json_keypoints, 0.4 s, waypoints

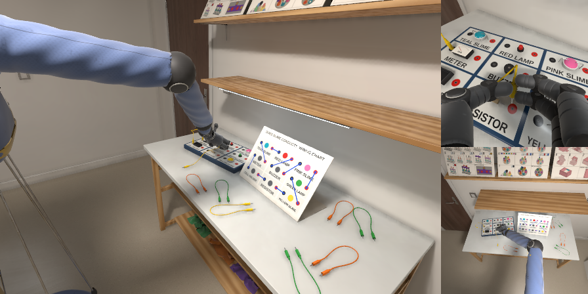R 1074 108 88, 65 40 -65, 51 -86 -2, 2, tips 0 -14 158, 15 10 160, -15 11 159. Base. Camera 319 -965 691, 52 74 -42, 82 -57 1
{"arm": {"points": [996.0, 59.8, 165.6, 1068.4, 117.2, 88.2, 1079.7, 98.2, 87.9], "thumb": [0.0, -14.1, 158.3], "index": [15.2, 10.2, 159.6], "middle": [-15.2, 10.8, 159.5]}, "base": [0.0, 0.0, 0.000]}

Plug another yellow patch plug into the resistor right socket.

{"arm": {"points": [997.5, 58.7, 151.2, 1070.4, 115.2, 73.8, 1080.6, 98.0, 73.5], "thumb": [0.0, -10.3, 155.9], "index": [15.2, 7.2, 157.8], "middle": [-15.2, 7.1, 157.7]}}
